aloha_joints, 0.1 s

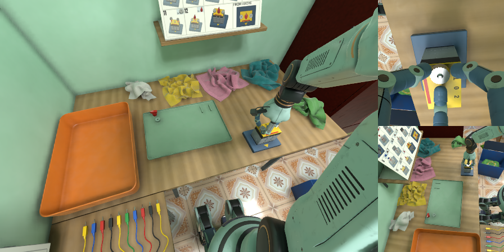R joints 27 6 120 7 45 -1, 330 -168 121, 1 0 -100, 87 -50 0, 28, tips 0 -22 147, 18 11 147, -19 10 147. Torso joints 196. Base. Camera 47 197 633, 55 -10 -83, -18 -98 0
[0.465, 0.098, 2.101, 0.122, 0.778, -0.020, 0.19, 0.000, -0.022, 0.147, 0.018, 0.011, 0.147, -0.019, 0.010, 0.147, 0.196, 0.000, 0.000, 0.000]

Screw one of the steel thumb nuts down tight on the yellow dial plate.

[0.466, 0.099, 2.099, 0.123, 0.781, -0.537, 0.19, 0.000, -0.022, 0.147, 0.018, 0.012, 0.147, -0.019, 0.010, 0.147, 0.196, 0.000, 0.000, 0.000]
